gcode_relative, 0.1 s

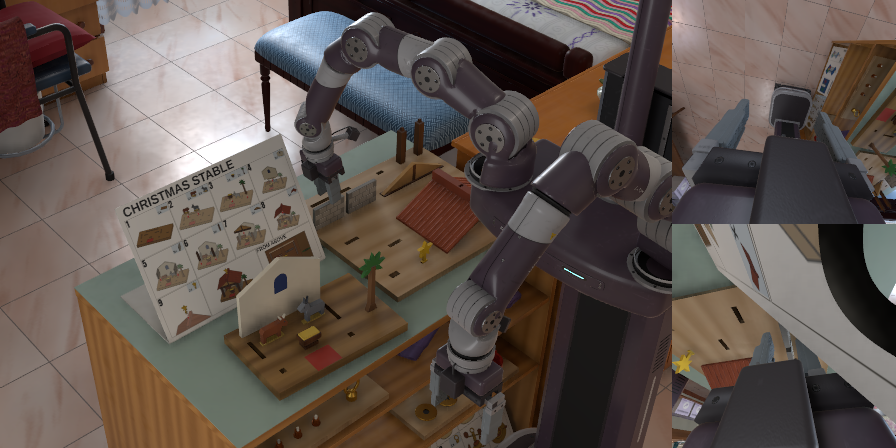R 115 -625 103, -21 0 -98, -3 -100 0, 33. L 510 143 293, 0 0 -100, 0 -100 0, 94. Base. Camera 1380 829 1523, -52 -59 -62, -75 66 0

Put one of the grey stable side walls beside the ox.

G4 P0
